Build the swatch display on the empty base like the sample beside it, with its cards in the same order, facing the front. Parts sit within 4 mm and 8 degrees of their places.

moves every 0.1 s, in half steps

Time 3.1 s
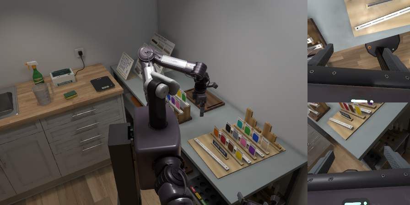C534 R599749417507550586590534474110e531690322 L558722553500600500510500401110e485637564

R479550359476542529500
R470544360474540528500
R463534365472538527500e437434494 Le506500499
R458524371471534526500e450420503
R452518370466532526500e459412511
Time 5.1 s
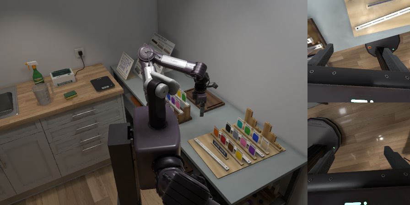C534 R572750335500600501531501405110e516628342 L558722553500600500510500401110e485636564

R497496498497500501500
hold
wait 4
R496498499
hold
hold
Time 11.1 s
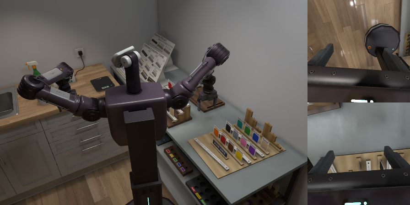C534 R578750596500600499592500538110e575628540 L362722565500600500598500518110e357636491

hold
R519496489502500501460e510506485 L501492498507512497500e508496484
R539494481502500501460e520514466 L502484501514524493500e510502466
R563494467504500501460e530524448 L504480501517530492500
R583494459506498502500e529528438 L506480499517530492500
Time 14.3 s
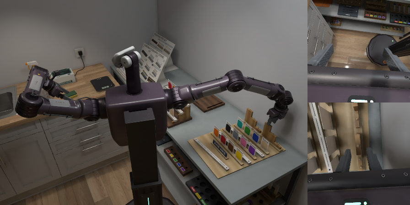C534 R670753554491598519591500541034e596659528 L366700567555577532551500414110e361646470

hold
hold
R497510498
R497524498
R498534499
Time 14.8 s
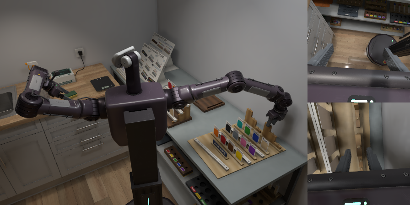C534 R670756554491598519591500541034e596661528 L366700567555577532551500414110e361645470

R500536500
R498534499
R499526497
R497514498
hold
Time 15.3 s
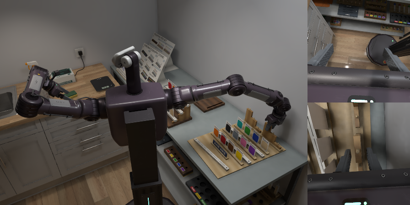C534 R670764554491598519591500541034e598666528 L366700567555577532551500414110e361645470

hold
R499498497501500498466
hold
hold
hold
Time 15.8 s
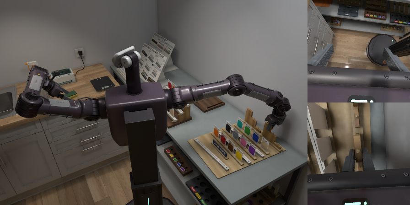C534 R670764554492598519591500541012e598666528 L366700567555577532551500414110e361645470

hold
hold
R498494499
R498474499
R498450499
R494422501
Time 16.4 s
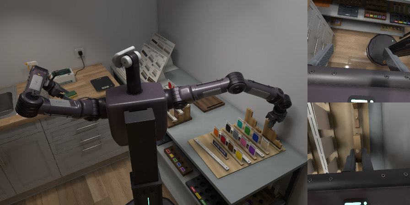C534 R670757554492598519591500541012e597662528 L366700567555577532551500414110e361645470

R487404508500502500500
R478400522500504500500
R470412535499510502500
R461430548499522502500
R453446560502530501500
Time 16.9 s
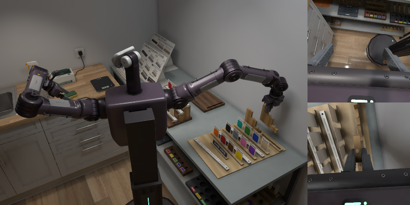C534 R662734564494598519596500529012e589644528 L366700567555577532551500414110e361645470

R445460569502534501500e475462483
R439470574500536500500
R436476578500534500500
R435478579500534500500
R434484581502536501500
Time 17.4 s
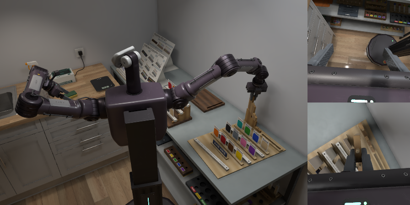C534 R645727586501598520600500496012e583636525 L366700567555577532551500414110e361645470

R435492579502536501500
R434502578502534501500
R435510577500534500500
R434518574500536500500
R434524574500536500500
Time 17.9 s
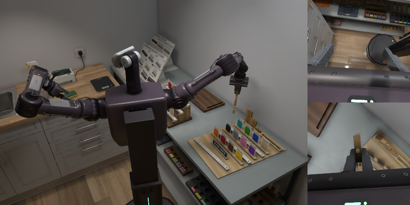C534 R627730608508598519593500462012e585638530 L366700567555577532551500414110e361645470

R435532572502536501500
R435540569502536501500
R437546566500534500500
R442546562500532500500
R453538548502528501500
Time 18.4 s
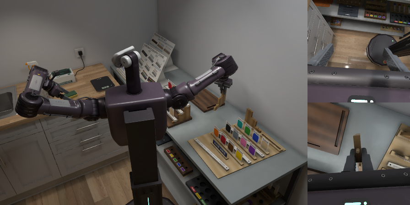C534 R610742627513598515576500435012e589647545 L366700567555577532551500414110e361645470

R466526533502520501500
R480512516
R494500501501502498500
hold
R499496497
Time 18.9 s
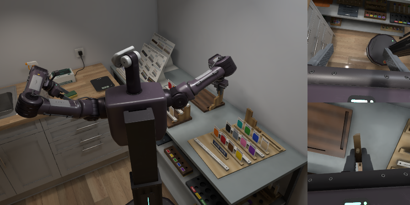C534 R607744630515598515571500430012e589650550 L366700567555577532551500414110e361645469

hold
B505501500
B513504500
B523507500
B532509499
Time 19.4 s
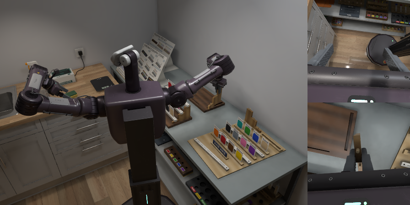C534 R604744636515598515571500430012e586650555 L363700572555577533551500414110e358645475

B540510499
B545512500
B549513500
B551514499
B552514499
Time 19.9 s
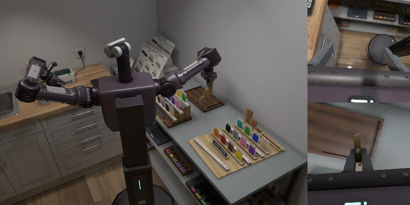C534 R592745662515598515571500429012e575650579 L351700599555577532551500414110e347645499

B551514499
B548513500
B543512500
B537511499
B530509499
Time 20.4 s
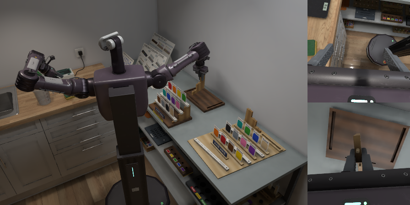C534 R581744684515598515571500429012e564650602 L340700622555577532550500414110e336645522

B522506500
B513503500
hold
hold
hold
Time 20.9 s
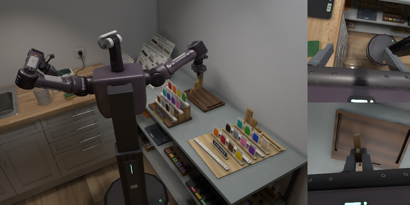C534 R579744688515598515571500429012e561650608 L338700625555577532550500414110e333645528

hold
hold
R497502515500504500500
R498502528500508500500
R502510544500516500500 L501498496
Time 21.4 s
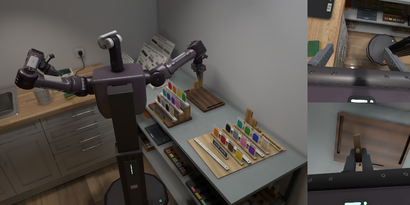C534 R579745693516598514567500426012e560651612 L338700626555577532550500414110e333645529

R503518564500522500500
R501524575500524500500
R498526578500524500500
R499528567500520500500
R500528550501516498500
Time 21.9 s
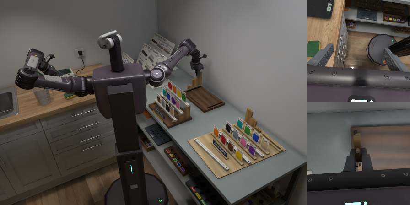C534 R580753713518598510550499413012e548657635 L338700626555577532550500414110e333645528

R500528529503510499500
R501526510
R501514498
R499502497500500500500
hold
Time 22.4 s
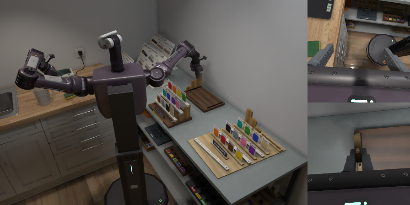C534 R580758716518598510547500412012e545661641 L338700626555577532550500414110e333645528

R499498497
hold
hold
hold
R502496494
hold
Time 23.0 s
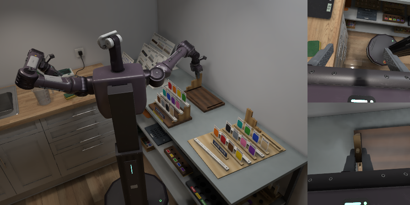C534 R580758716518598510547500412012e545661641 L338700626555577532550500414110e333645528

hold
hold
R499500497
R501502496
R501504496
R498506496
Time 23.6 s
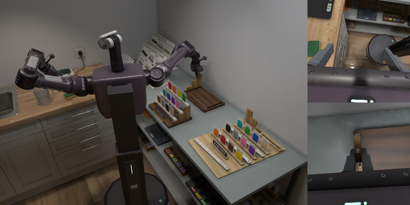C534 R580758715518598510547500412012e545662640 L338700626555577532550500414110e333645528

R498506496
R499508497
R499510497
R499508497
R499508497
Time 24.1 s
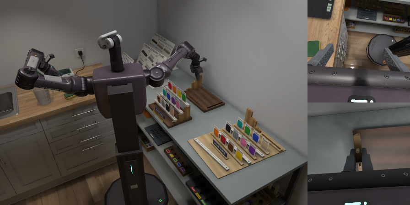C534 R580761715518598510547500412012e545663641 L338700626555577532550500414110e333645528

R499508497
R499508497
R499508497
R499506497
hold
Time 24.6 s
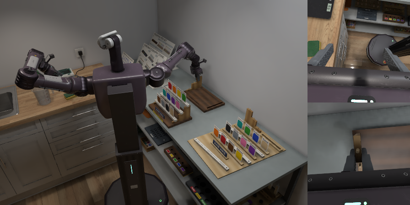C534 R580764715519598510547500412012e545664641 L338700626555577532550500414110e333645528

R499502497
hold
hold
R501498498
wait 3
R499498497500500500522
R499500497
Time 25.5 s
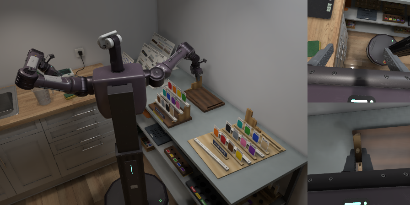C534 R580764715518598509547500412012e545664642 L338700626555577532550500414110e333645528

hold
hold
hold
hold
hold
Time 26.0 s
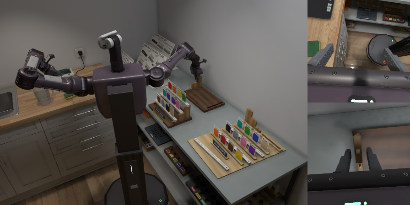C534 R580764715518598509547500412034e545665642 L338700626555577532550500414110e333645528

R499486497
R498468496
R499444494
R499418494
R503404485
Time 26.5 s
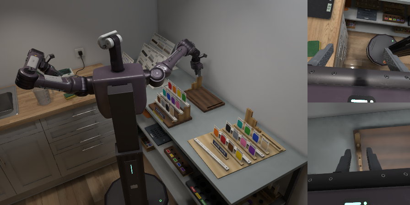C534 R580750715518598510547500412034e545658639 L338700626555577532550500414110e333645528

R507406471
R514424454500492500500
R519446438500480500500
R527470424500474500500
R529492413500470500500
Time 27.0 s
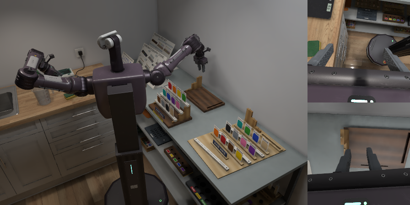C534 R585734699517598513560500420034e553647622 L338700626555577532550500414110e333645528

R528506408498470499500
R528512408498472499500e535502411
R528514408500472500500e522494413
R526514407500472500500
R527514405500474500500
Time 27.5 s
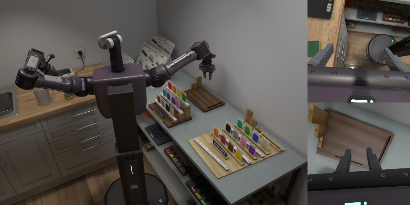C534 R593739674513598517580500440034e562646596 L338700626555577532550500414110e333646529

R527516405500474500500
R524514417499478502500
R518510440499484502500
R512506464498490499500
hold
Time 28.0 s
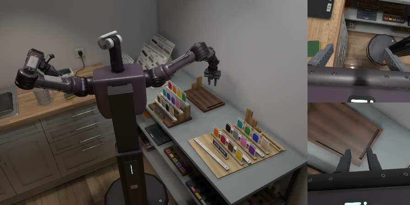C534 R598742658510598518589500454034e560642583 L338700626555577532550500414110e333645529

R499498497500500500500
R499498497
hold
B497499494
B490495479
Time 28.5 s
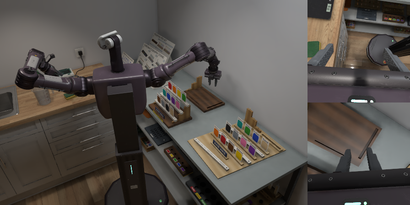C534 R600742655510598518588500453034e560642582 L339700627556577531549500413110e333645529

B483492463
B480491456
B482492462
B490495478
hold
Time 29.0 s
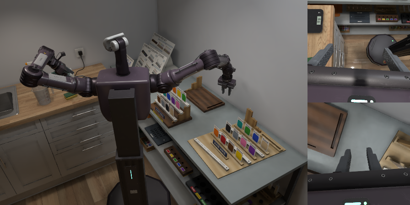C534 R617742625512598518581501442034e567642558 L355699630558577525538501408110e335645536

hold
hold
hold
hold
hold
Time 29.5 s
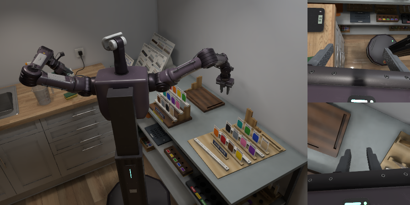C534 R615742628512598517582500442034e567642559 L353700632559577524538500408110e335646536

hold
hold
hold
R499498497500498500500
R512498486500490500500
